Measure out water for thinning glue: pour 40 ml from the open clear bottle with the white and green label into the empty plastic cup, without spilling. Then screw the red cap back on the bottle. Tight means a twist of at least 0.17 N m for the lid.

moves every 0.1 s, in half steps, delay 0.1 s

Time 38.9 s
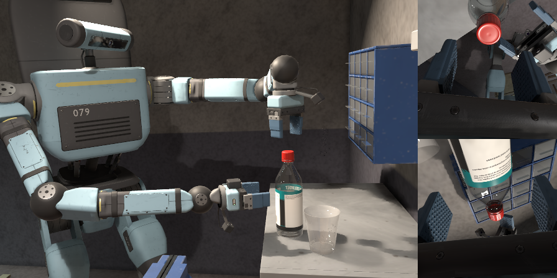C510 R538586514599501516484500599094e393578496 L555546517500600500418500443065e558518616

R490500501
hold
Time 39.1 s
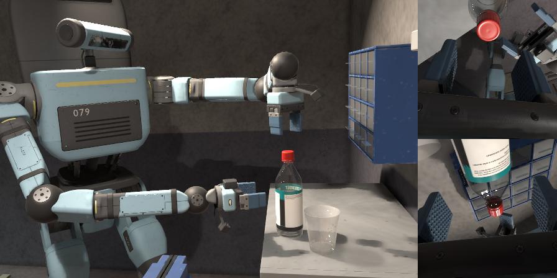C510 R535586514599500516484500599094e390579495 L555544517500600500418500443065e558517616

hold
hold
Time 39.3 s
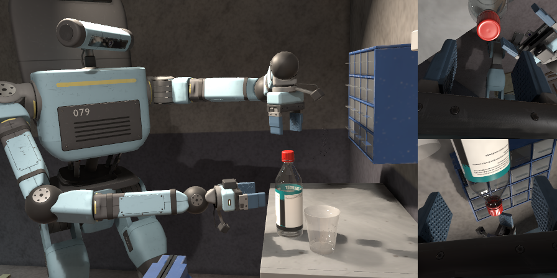C510 R534586514599500516484500599094e390579495 L555543517500600500418500443065e558517615

hold
hold
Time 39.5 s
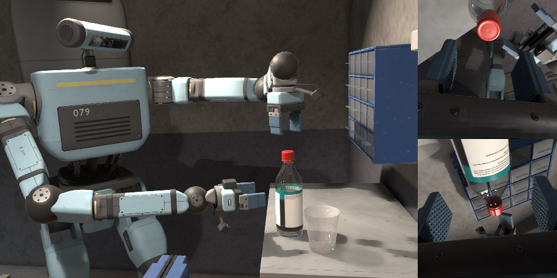C510 R535586514599500516484500599094e390579495 L555543517500600500418500443065e558517615

hold
hold
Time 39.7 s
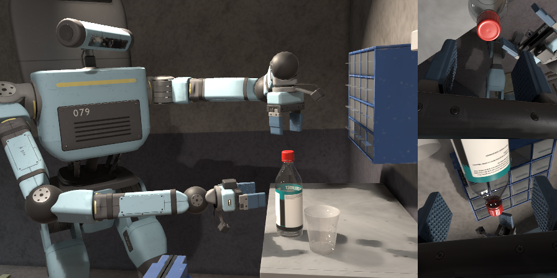C510 R535586514599500516484500599094e390579495 L555543517500600500418500443065e558517615

hold
hold
